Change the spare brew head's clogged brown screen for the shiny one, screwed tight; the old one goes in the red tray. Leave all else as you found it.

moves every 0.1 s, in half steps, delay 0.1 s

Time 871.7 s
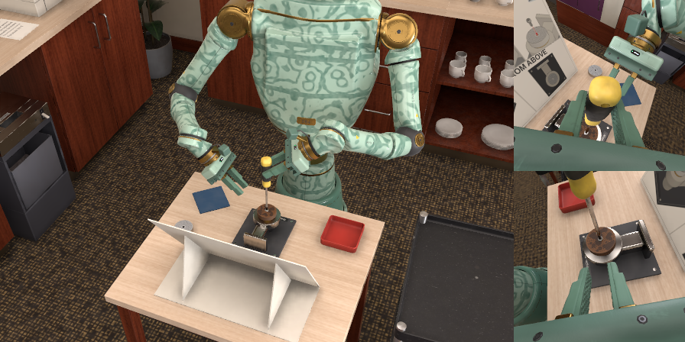C542 R485805567565571472460500409023e436777653 L501779560417556500500500600032e607776587

L500516500503468499500
L498516499503480497500
L498516499503492497500
hold
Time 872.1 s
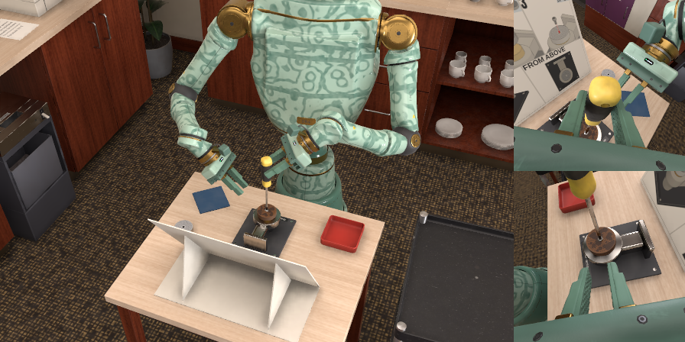C542 R485805567565571472460500409023e436777653 L501779560419556484481500598032e606780593

L499516502
L497514501
R503502497500494506500 L497502501
R510506495501486513500 L498488499
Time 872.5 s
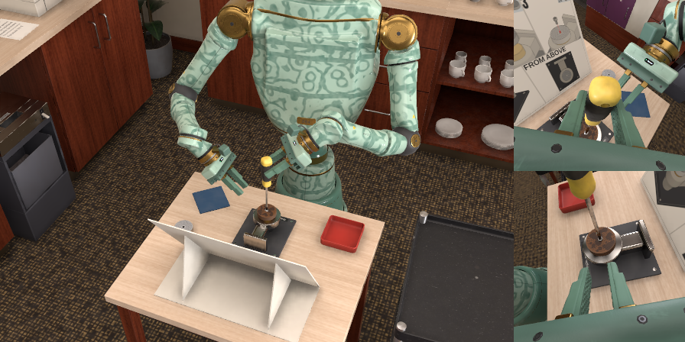C542 R485805567565571472460500408023e436777653 L501779560419556484481500598032e606780593

R518506492501480520500 L505470493e494490483
R520508493499478525500 L515454482e499482474
R520508493500476528500 L529446464e513472464
R521508491501476526500 L542444445e525462456
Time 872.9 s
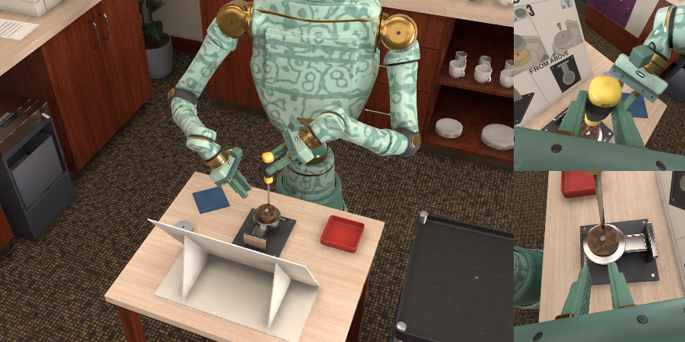C542 R489807565556581481474495403023e436776645 L503773557419557485481499598032e605778589

R519508490501476526500 L548444435e530458454
R519508490501476526500 L551442432e531456456
R519506490501476526500 L551442432
R518506492499474525500 L551442434
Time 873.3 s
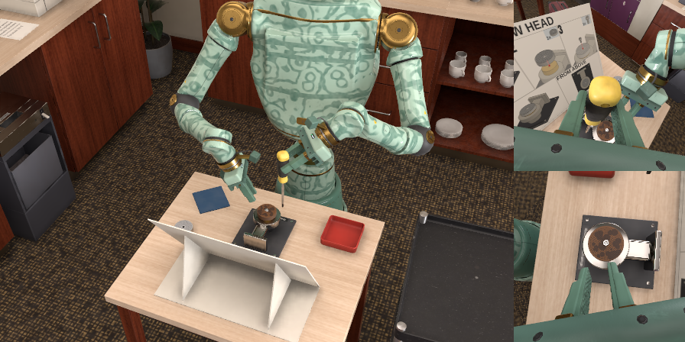C542 R493809563542590491493493401023e439774634 L513761543419557485481499598032e611769580

R516506491498474527500 L549442433
R519506490500476528500 L549442433
R519506488501476526500 L548446435
R517506489501476526500 L546450440
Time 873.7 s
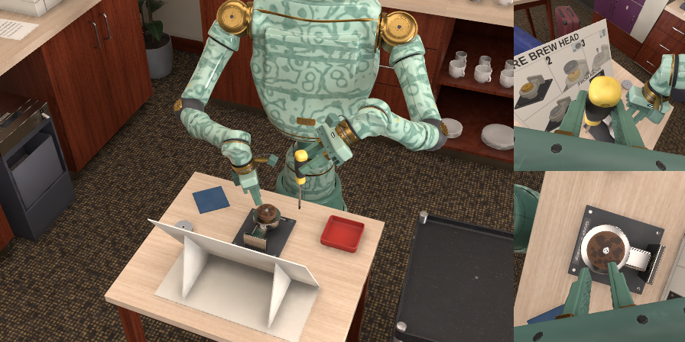C542 R497810561524597497513493401023e444771624 L524749528419557485481499598032e617759572

R517504489501476526500 L534462455
R517504489499476525500 L521474474e499484491
R516504491500480522500 L511488487
R513502494500484517500 L503494497
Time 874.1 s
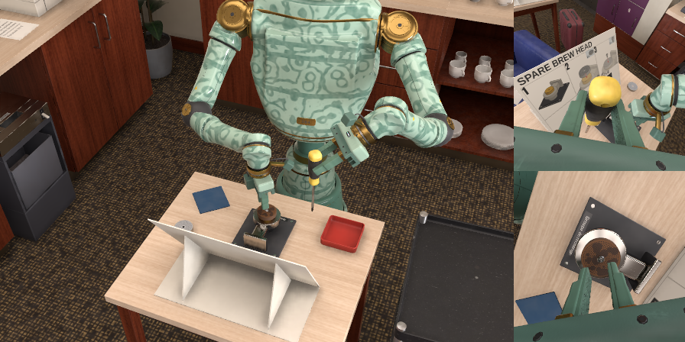C542 R501811558506600500531498405023e451768615 L530742520419557485481499598032e619752568

hold
hold
R500500500500500500500
R500500500
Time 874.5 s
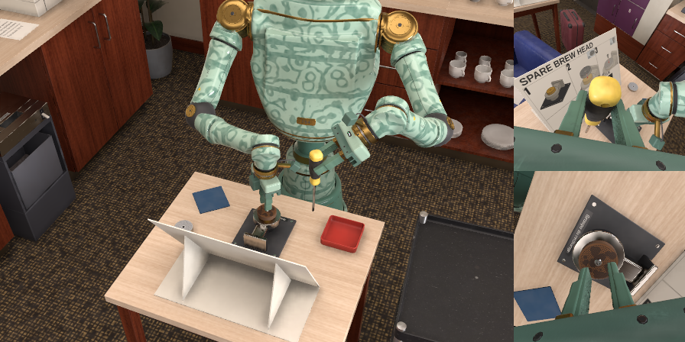C542 R502812558500600500536500407023e454767611 L531742519420557484480499598032e619751568

hold
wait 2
L499500502
hold
hold
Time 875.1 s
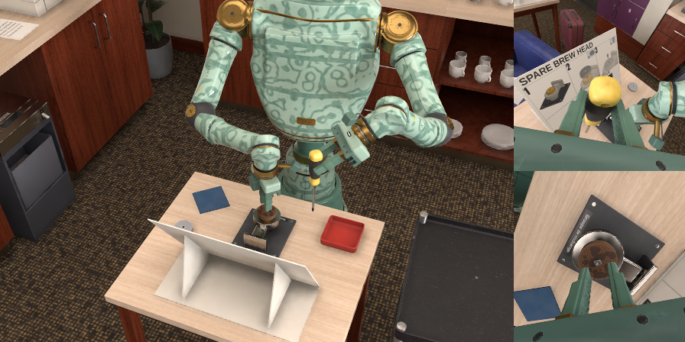C542 R502812558500600500536500407023e454767611 L530742519420557485480499598032e619751568

hold
R503512503500500500496
R504524506
R504526506
R503520503
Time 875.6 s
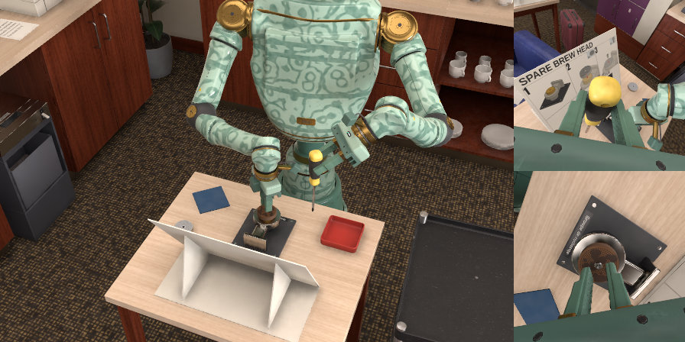C542 R502814558500600500536500407019e455768612 L530742520420557485480499598032e619751568

hold
R499504502500492500489e505508504
R500500500500454500500e503504503
R499500502500414500500
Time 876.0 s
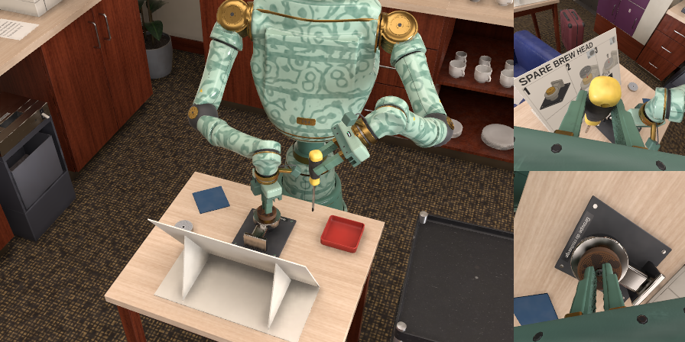C542 R503817558500600500538500408010e456770613 L530742519420557485480499598032e619751568

R500500500501392498500
R500500500501388498500
R500500500501388498500
R500500500500388500500e500500500
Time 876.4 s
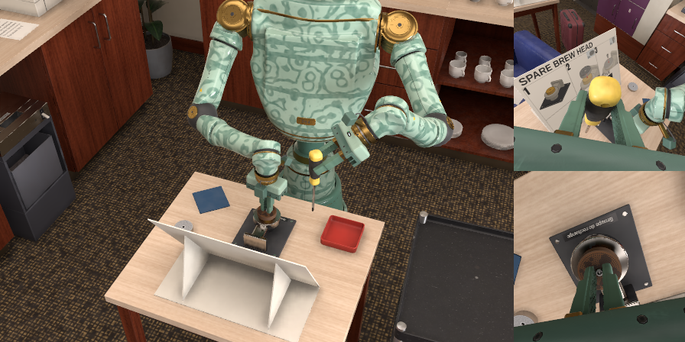C542 R502817558500600500590500456010e455769613 L530742520420557484480499598032e619751568

R500500500500388500500
R500500500500386500500
R502500501501386498500
R502500501503388499500
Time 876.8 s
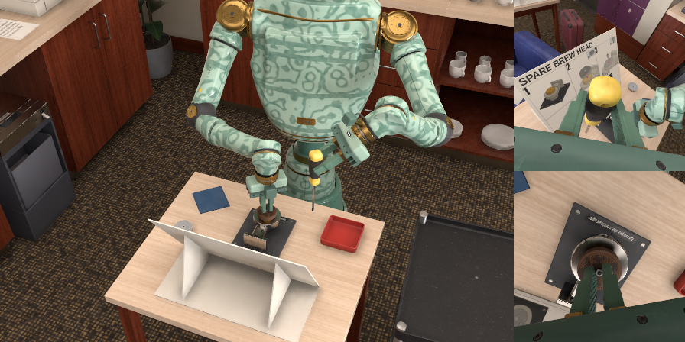C542 R502817558500600500596500527010e454768612 L530742520420557485480499598032e619751568

R502500501501388498500e503500499
R502500501501386498500
R502500501500386500500
R502500501500388500500
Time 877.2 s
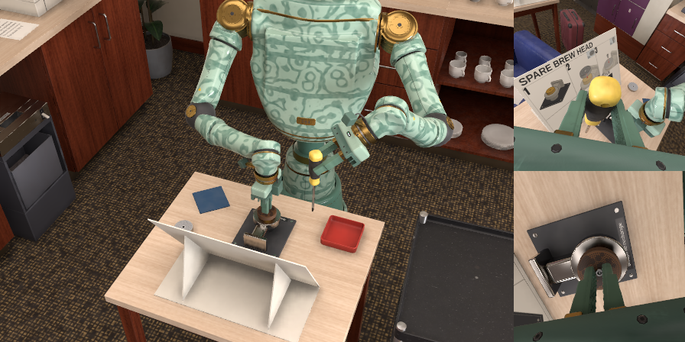C542 R502817558500600500534499594010e454768612 L530742520420557485480499598032e619751568

R502500501501388498500e500502500
R501500503501388498500
R501500503501388498500
R501500503501388498500
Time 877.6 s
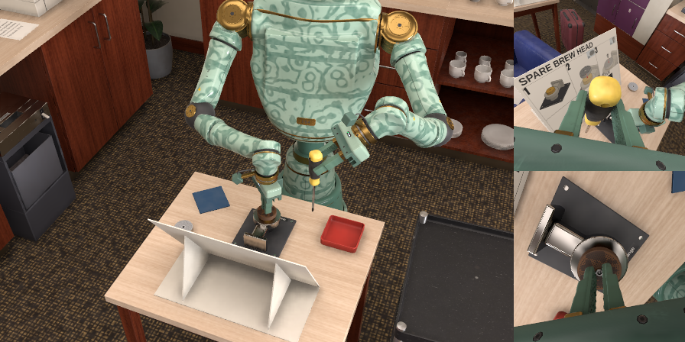C542 R502817558500600500453500588010e453767611 L530742519420557485480499598032e619752568

R501500503501388498500
R501500503501386498500e502502501
R501500503503386499500
R501500503501386498500
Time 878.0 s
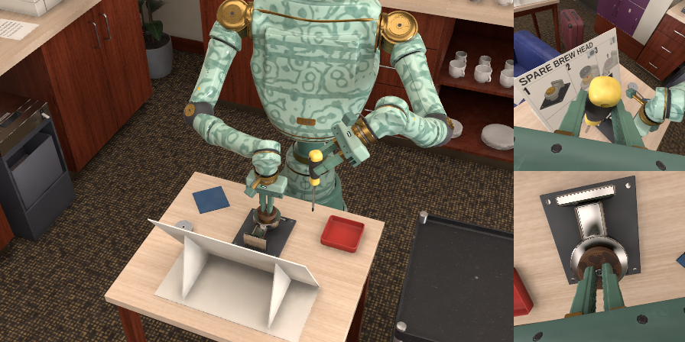C542 R502817558500600500403500525010e453766611 L530742519420557484480499598032e619751568

R501500503501388498500
R501500503501388498500
R501500503501388498500e500502500
R499500502500404500509
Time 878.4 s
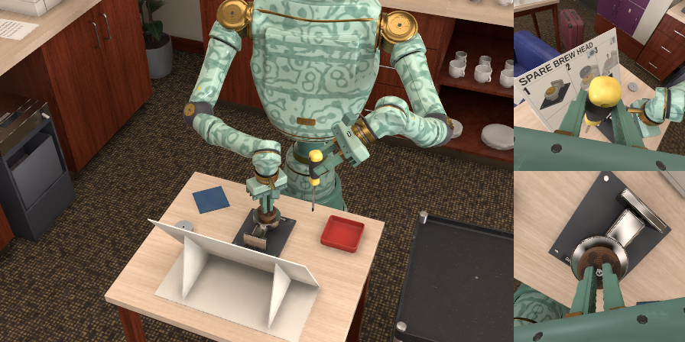C542 R503817558500600500412500453010e452766610 L530742520420557484480499598032e619751568

R499500502500480500500
R499500502500564500500
R499500502500604500500
R500500500499612502500e505504504
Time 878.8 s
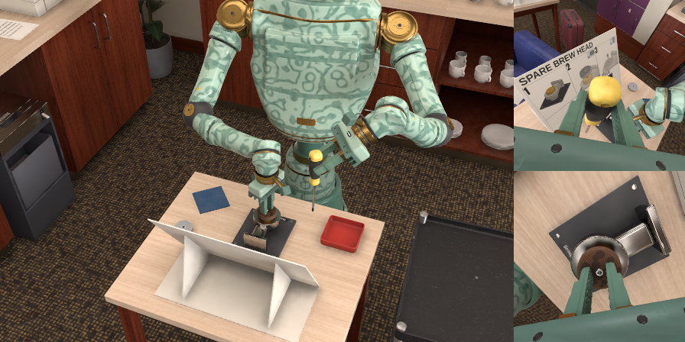C542 R502817558500600500435500424019e452766611 L530742520420557485480499598032e619752568

R502498501499614502500
R501498503499614502500
R499500502499612502500
R500500500499612502500
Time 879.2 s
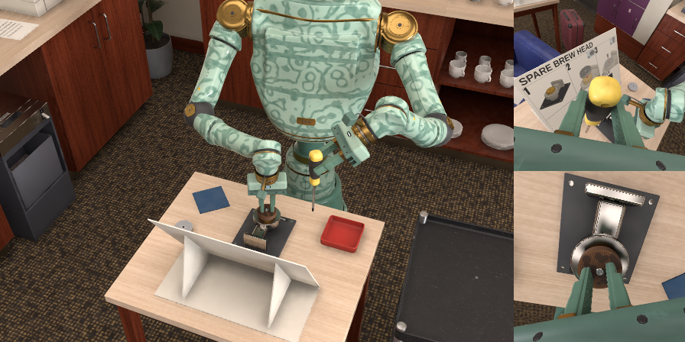C542 R503817558500600500400500508019e453766611 L531742520420557485480499598032e619751568

R500500500499614502500e505506504
R500498500500612500500
R499498502500612500500
R499498502499612502500
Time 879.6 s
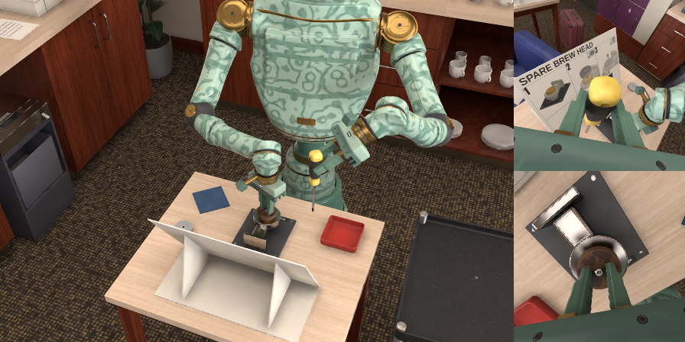C542 R503817558500600501431500572019e453767611 L530742519420557485480499598032e619751568

R500500500499614502500e503506503
R500500500499614502500
R499500502499612502500
R500498500499612502500
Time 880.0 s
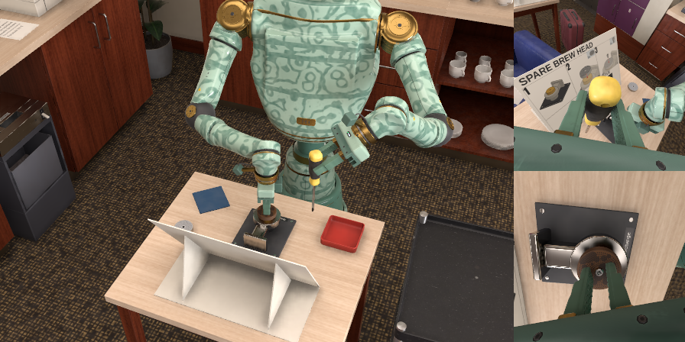C542 R502817558500600500518500598019e454768612 L530742519420557485480499598032e619752568

R500500500499612502500e505504504
R502500501499612502500
R501500503499614502500
R499498502500614500500
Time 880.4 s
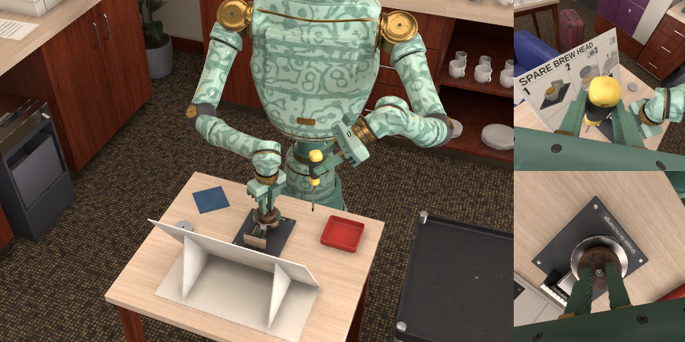C542 R502817558500600500585500553019e454768612 L530742519420557485480499598032e619751568

R500498500498614499500e502506505
R500500500497612501500
R501500503499612502500
R501498503500612500500
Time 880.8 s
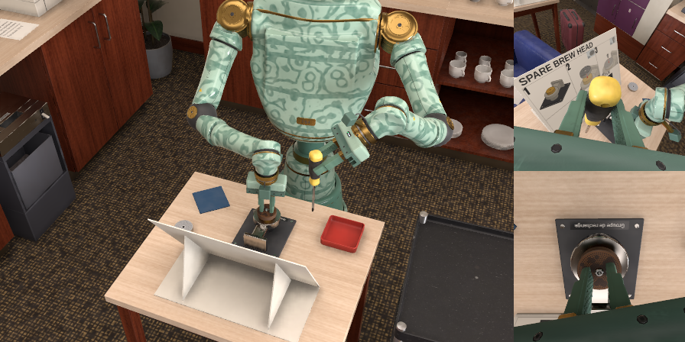C542 R502817558500600500598500482019e455769613 L530742519420557485480499598032e619751568

R502498501500612500500
R500498500499604502500e507506505
R500498500499566502500
hold
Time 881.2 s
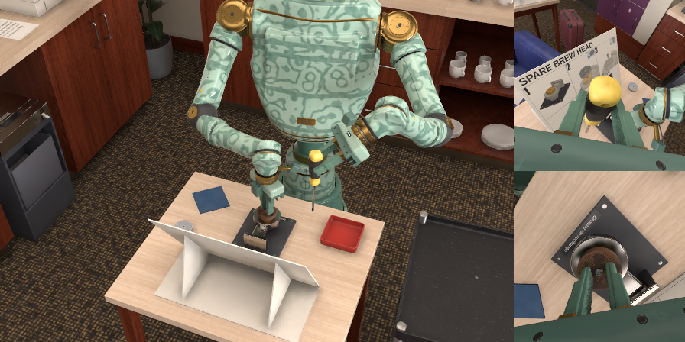C542 R503817558500600500554500416019e456769613 L530742519420557485480499598032e619751568

R499500502
hold
hold
hold
R500500500500454500490
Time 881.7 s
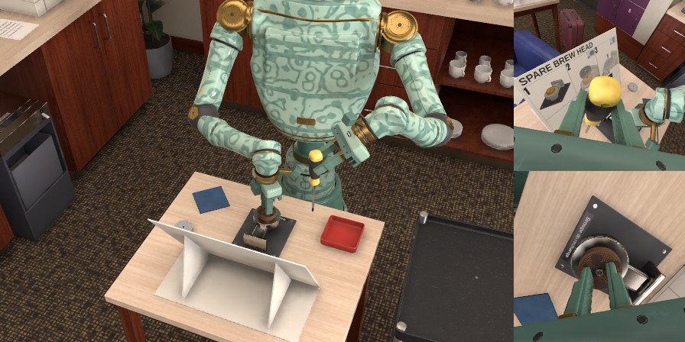C542 R503817558500600500537500407019e456770613 L530742520420557485480499598032e619751568

R500500500501410498500
R500498500501390498500
R500498500501388498497
R500498500501388498500e498500499
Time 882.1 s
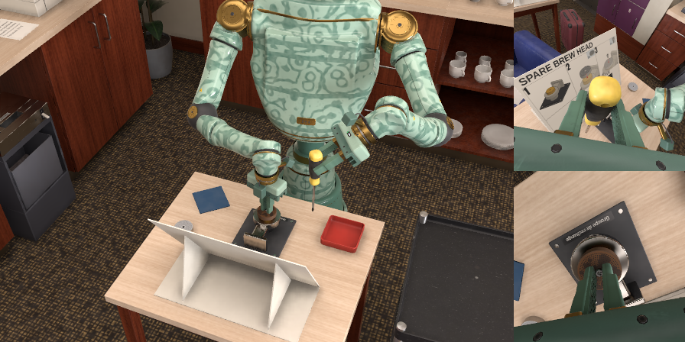C542 R502817558500600500585500447010e455769613 L530742520420557485480499598032e619751568

R500498500500386500500
R500498500500386500500
R500498500501388498500
R502498501501388498500
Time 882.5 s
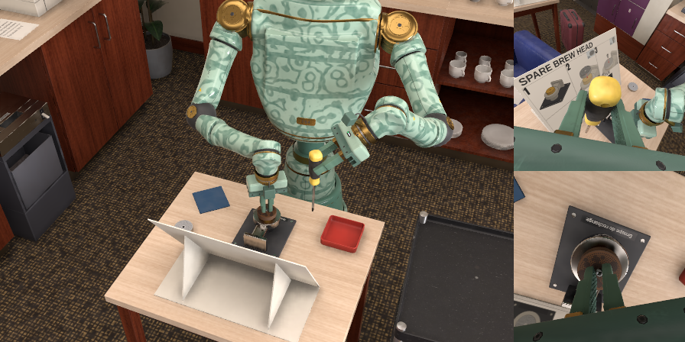C542 R502817558500600500599500517010e454768612 L530742520420557485480499598032e619752568

R502498501501388498500e500500500
R502498501501386498500
R502498501501386498500
R502498501501388498500
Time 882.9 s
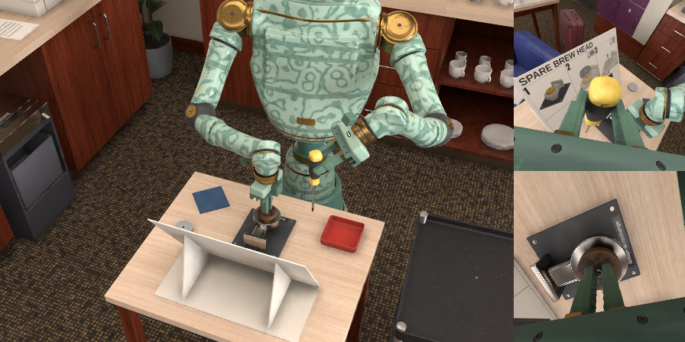C542 R502817558500600500544499590010e454768612 L530742520420557485480499598032e619752568

R502498501501388498500
R502498501501388498500e500500500
R501498503501386498500
R501498503501388498500
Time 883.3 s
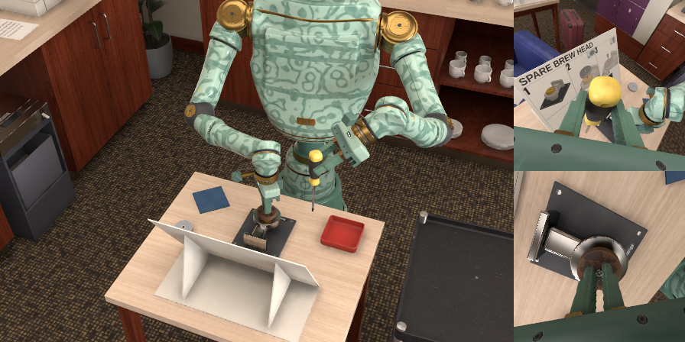C542 R502817558500600501463499593010e453767611 L530742519420557485480499598032e619752568

R501498503501388498500
R501498503501388498500
R501498503501388498500e501502503
R501498503501386498500
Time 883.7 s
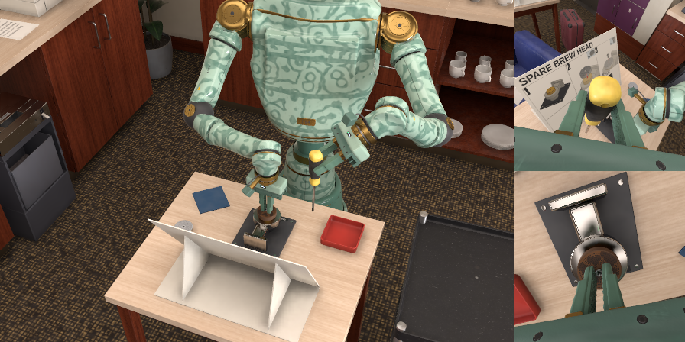C542 R502817558500600500406500535010e453766611 L530742519420557485480499598032e619752568

R501498503501386498500
R501498503501388498500
R501498503501388498500
R501498503501388498500
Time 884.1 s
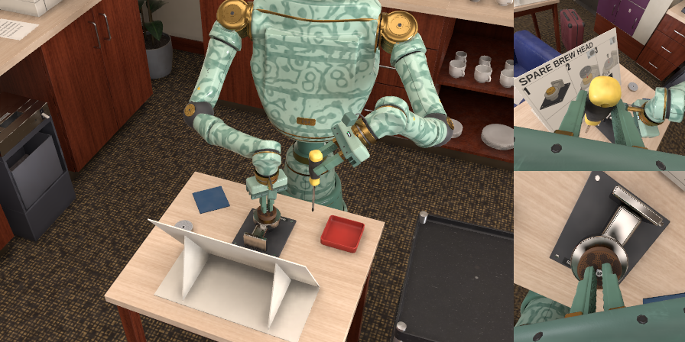C542 R503817558500600500411500454010e453766611 L530742519420557485480499598032e619751568

R499498502501404498509e501502503
R499498502500480500500
R499500502500562500500
R501500503500604500500
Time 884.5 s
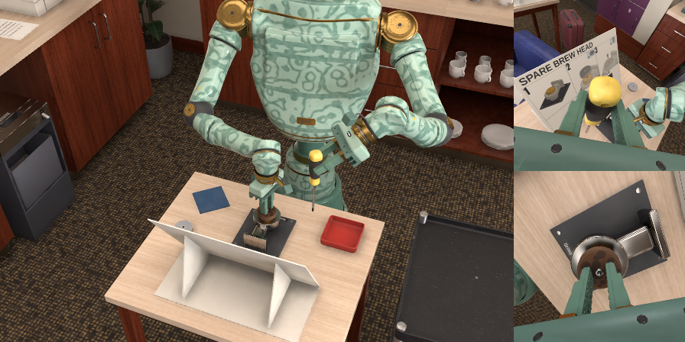C542 R503817558500600500441500420019e453766611 L530742520420557485480499598032e619751568

R499500502499612502500
R499500502499614502500
R500500500499614502500e504506501
R500498500500614500500
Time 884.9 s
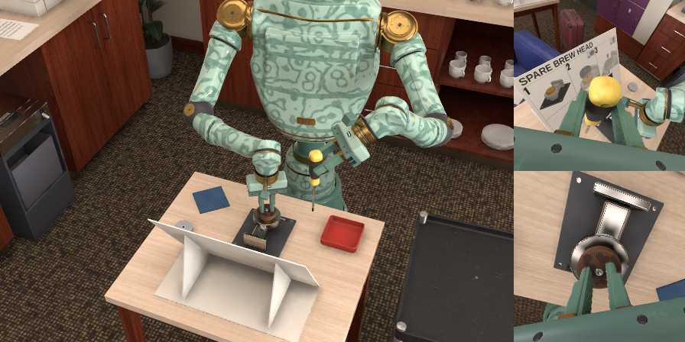C542 R502817558500600500401500486019e452766611 L530742519420557485480499598032e619751568

R502498501500612500500
R500498500499612502500
R499500502499612502500e506504502
R499500502499612502500
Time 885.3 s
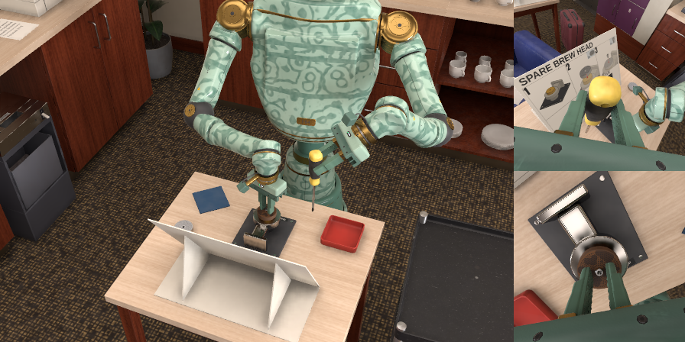C542 R502817558500600500431500572019e453766611 L530742519420557485480499598032e619752568

R502500501499612502500
R500498500499612502500
R500498500499612502500
R499498502499612502500e505506504
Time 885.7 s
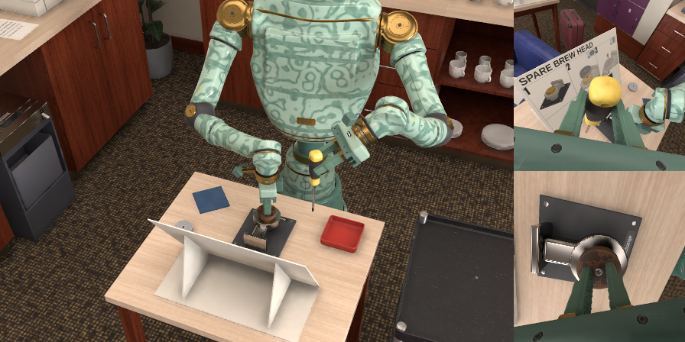C542 R503817558500600500497500600019e453767611 L530742519420557485480499598032e619751568

R499500502500614500500
R499500502500614500500
R500500500499612502500
R500500500499612502500
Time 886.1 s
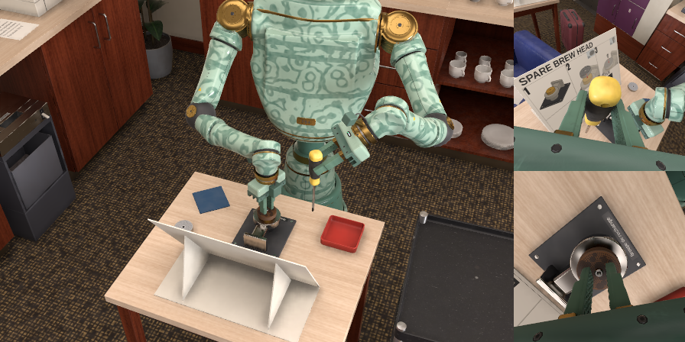C542 R502817558500600501579499561019e454768612 L530742520420557485480499598032e619751568

R502498501499612502500e505506504
R499498502499612502500
R499500502497612501500
R500500500497612501500
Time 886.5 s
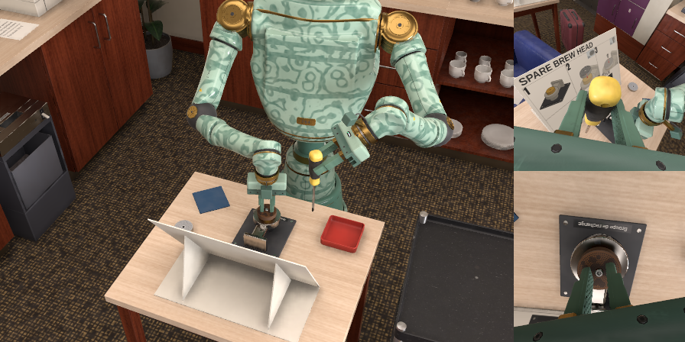C542 R502817558500600501598500483019e455768612 L530742520420557485480499598032e619751568

R502498501500614500500
R502498501500612500500e507506505
R500498500499596502490
R499500502500520500500
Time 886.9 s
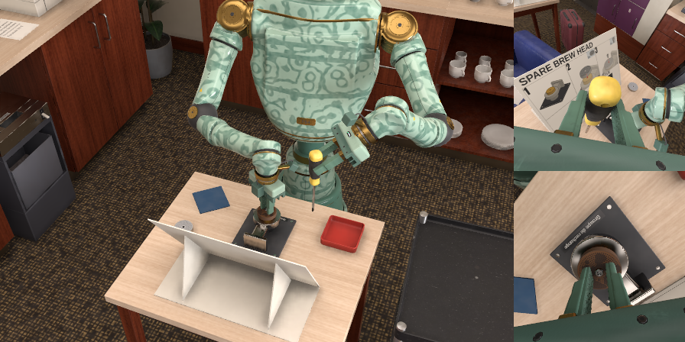C542 R503817558500600501554500416017e455769613 L530742519420557485480499598032e619751568

R499500502500436500500
R499500502501396498500
R500500500501388498497
R500500500501388498500e500502500
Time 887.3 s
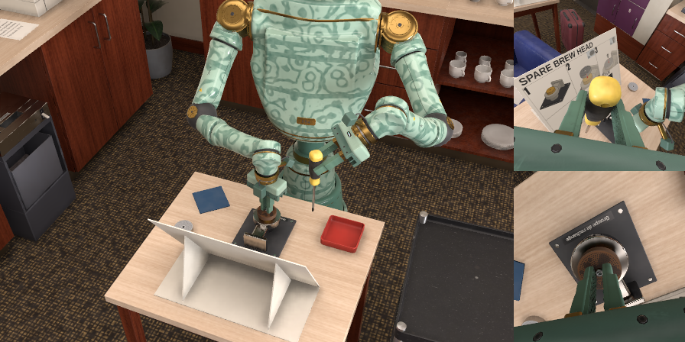C542 R502817558500600500585500447010e455769613 L530742520420557485480499598032e619751568

R500500500500388500500
R500500500500386500500
R500500500501386498500
R502500501501388498500
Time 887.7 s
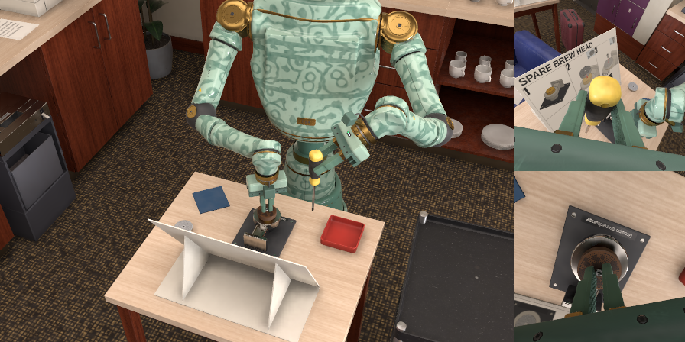C542 R502817558500600500596500528010e454768612 L530742520420557485480499598032e619752568

R502500501501388498500e500500500
R502500501501388498500
R502500501500388500500
R502500501500386500500
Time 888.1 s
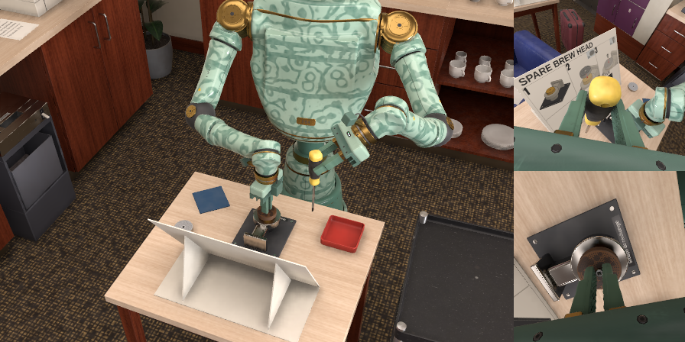C542 R502817558500600500544500590010e454768612 L530742520420557485480499598032e619752568

R501500503501386498500e500500500
R501500503501388498500
R501500503501388498500
R501500503501386498500
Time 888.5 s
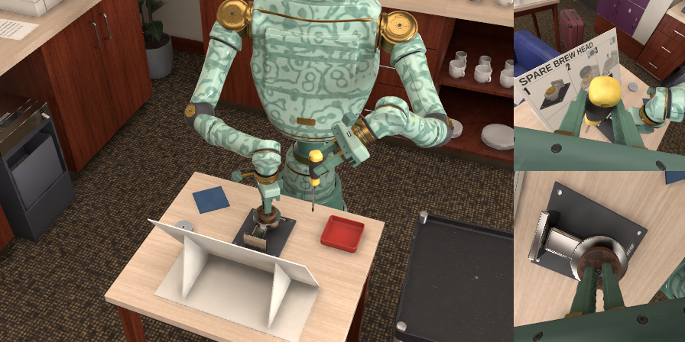C542 R502817558500600500473500596010e453767611 L530742519420557485480499598032e619751568

R501500503503386499500e502500501
R501500503503388499500
R501500503501388498500
R501500503501388498500
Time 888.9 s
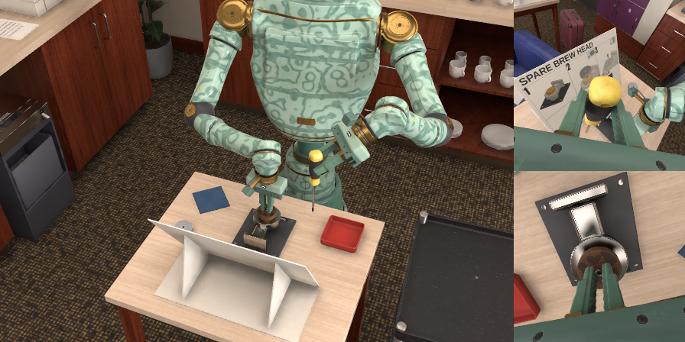C542 R502817558500600501406500535010e453766611 L530742519420557485480499598032e619751568

R501500503501388498500
R501500503501386498500e499502502
R501500503501386498500
R501500503501388498500
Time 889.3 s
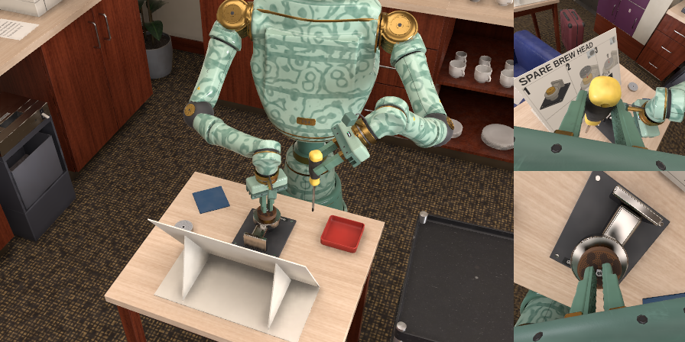C542 R503817558500600500412500453010e453766611 L530742519420557485480499598032e619751568

R499500502501398498500
R499500502502436501500
R499500502502476501500
hold
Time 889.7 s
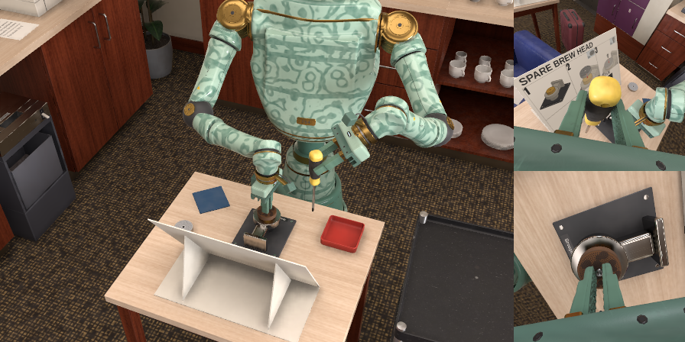C542 R503817558500600500453500412010e452765610 L531742519420557485480499598032e619751568

hold
R499500502500546500509e502506505
R499500502500592500500
R499498502499610502500
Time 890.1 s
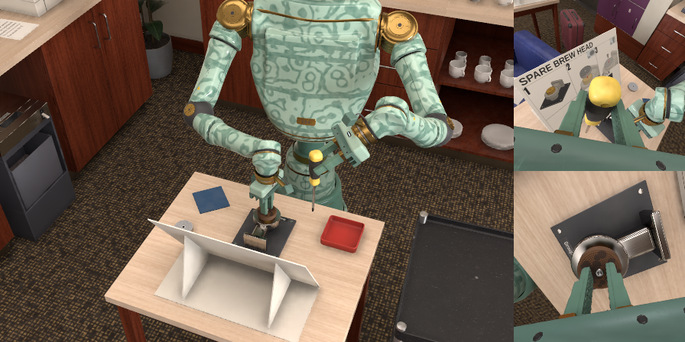C542 R502817558500600501435501424019e452766610 L530742519420557485480499598032e619751568

R500498500499612502500
R502500501497614501500e503506503
R500500500499614502500
R501500503499614502500
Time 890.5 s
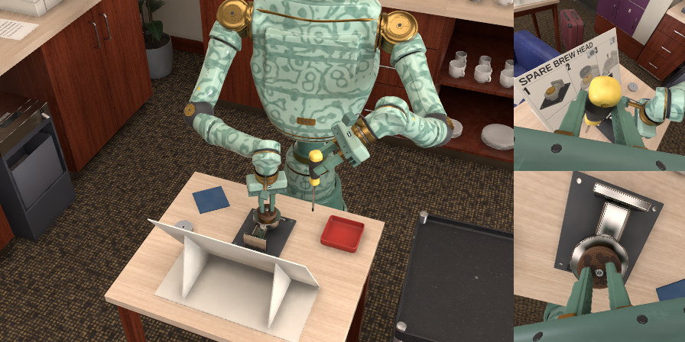C542 R502817558500600500401500486019e453766611 L530742519420557485480499598032e619751568

R500498500499614502500
R499498502499612502500e503504503
R499498502499612502500
R502500501499612502500
